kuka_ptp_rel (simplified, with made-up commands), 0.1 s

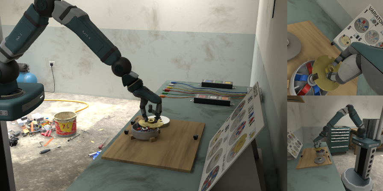R joints 5 33 102 8 1, 669 -39 915, 0 1 -100, 100 -10 0, 11, tips 15 27 124, 15 63 126, 6 45 63. Torso joints 601. Base. Camera 773 -1189 1382, -11 95 -31, 99 12 0

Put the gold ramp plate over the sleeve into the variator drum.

PTP_REL {A1 -0.39, A2 -0.24, A3 1.33, A4 -1.07, A5 0.17}
GRIP(0.0)
